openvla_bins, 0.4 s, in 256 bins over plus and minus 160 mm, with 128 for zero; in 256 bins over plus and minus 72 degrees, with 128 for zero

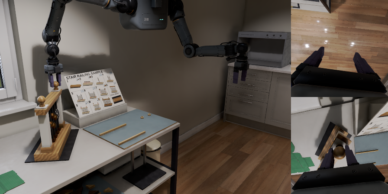R -546 -76 1497, 0 96 29, 66 -22 72, 36. L 613 -109 1608, 0 95 30, 74 -20 64, 94. Camera 698, 0 -95 -30

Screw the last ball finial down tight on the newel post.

129 128 128 128 207 152 71 128 128 128 128 128 128 255
